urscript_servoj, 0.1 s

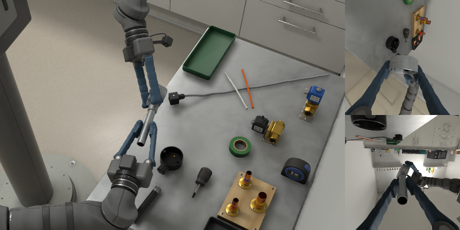R joints 55 44 -67 78 -41 77 50, 556 -83 158, -9 100 0, -98 -9 -18, 18. L joints 101 44 -115 124 -152 31 -26, 537 9 157, 49 -67 -56, 47 -34 82, 60. Camera 814 -728 1118, -17 58 -79, 94 33 4
servoj([0.9626, 0.7609, -1.1702, 1.3544, -0.7190, 1.3354, 0.8647]) # right
rq_move(217) # right
servoj([1.7633, 0.7706, -2.0144, 2.1572, -2.6454, 0.5330, -0.4543]) # left
rq_move(133) # left

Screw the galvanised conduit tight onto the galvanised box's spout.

servoj([1.0474, 0.7822, -1.3044, 1.3583, -0.6214, 1.3090, 1.4742]) # right
rq_move(254) # right
servoj([1.7618, 0.7738, -2.0128, 2.1583, -2.6488, 0.5292, -0.4540]) # left
rq_move(153) # left
